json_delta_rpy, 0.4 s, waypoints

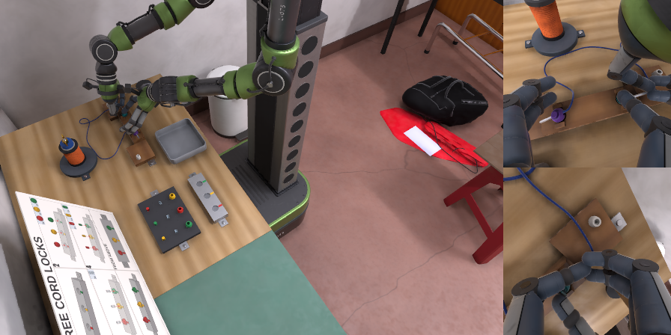R 404 -237 36, -10 -24 -97, -60 -76 25, 0, tips 0 -4 129, 12 3 131, -12 4 132. L 416 -141 61, 73 -23 -64, -37 -93 -9, 79, tips 0 49 145, 12 -48 146, -12 -48 146. Base. Camera 567 781 1018, -33 -45 -83, -81 58 0

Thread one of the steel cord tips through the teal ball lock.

{"right": {"position": {"x": 2.4, "y": 6.4, "z": -0.3}, "thumb": {"thumb_x": 0.0, "thumb_y": 3.2, "thumb_z": -1.7}, "index": {"index_x": 0.0, "index_y": -2.7, "index_z": -1.6}, "middle": {"middle_x": 0.0, "middle_y": -3.0, "middle_z": -2.0}}, "left": {"position": {"x": -0.4, "y": 1.0, "z": -2.9}, "rotation": {"roll": 0.6, "pitch": 0.1, "yaw": 0.0}, "grip": 0.64, "thumb": {"thumb_x": 0.0, "thumb_y": 0.7, "thumb_z": 0.4}, "index": {"index_x": 0.0, "index_y": -0.2, "index_z": -0.1}, "middle": {"middle_x": 0.0, "middle_y": 0.1, "middle_z": 0.0}}, "base": {"forward": 0.1, "left": 0.1, "turn_left": 0.0}}
